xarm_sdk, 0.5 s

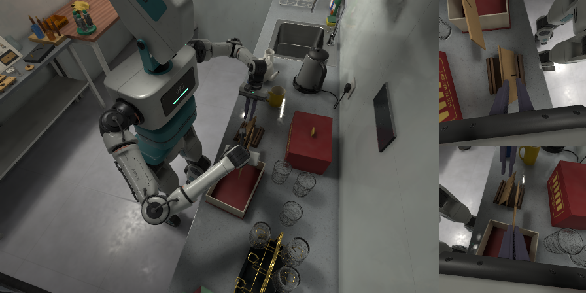R 423 29 146, -11 60 -79, 98 18 0, 2. L 332 263 107, 3 -26 -97, -100 -10 0, 17. Base. Camera 611 -519 1000, -29 50 -81, 87 48 -1
right.set_servo_cartesian([423.3, 29.5, 146.5, 180.0, -37.5, 100.4])
right.set_gripper_position(15)
left.set_servo_cartesian([331.8, 262.5, 107.2, -179.9, -15.0, -84.5])
left.set_gripper_position(115)
base.move(0.0, 0.0, 0.0)

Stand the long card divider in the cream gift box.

right.set_servo_cartesian([431.8, -69.5, 136.4, 180.3, -37.1, 104.0])
right.set_gripper_position(0)
left.set_servo_cartesian([331.6, 262.7, 107.3, -179.9, -15.1, -84.5])
